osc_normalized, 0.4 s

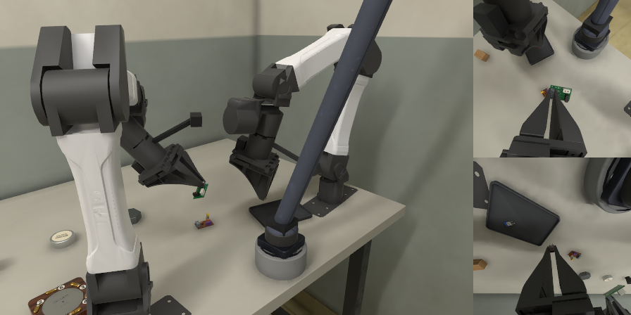R 116 -87 78, 26 11 -96, -37 93 1, 10. L 186 41 136, -33 -50 -80, -53 80 -28, 6. Camera -319 442 443, 65 -66 -37, -72 -69 -2

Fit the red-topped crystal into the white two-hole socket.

[0.030, 0.193, 0.175, 0.065, -0.264, 0.332, 1.00, -0.038, -0.001, 0.084, -0.116, 0.065, 0.141, 1.00]
